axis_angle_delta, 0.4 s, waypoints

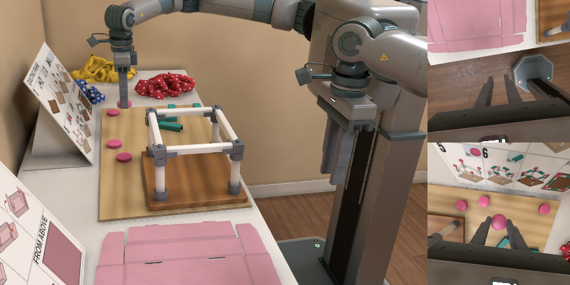R 688 -208 132, 0 0 -100, -3 -100 0, 45. L 313 449 221, 0 0 -100, -2 -100 0, 31. Base. Camera 714 1100 640, -21 -87 -45, -97 22 4

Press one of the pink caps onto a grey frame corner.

right position: -5.0 13.0 7.5; rotation: 0.48 0.87 0.05 0.4; gripper: 3.5
left position: 0.0 0.0 0.0
base: 0.0 0.0 0.0
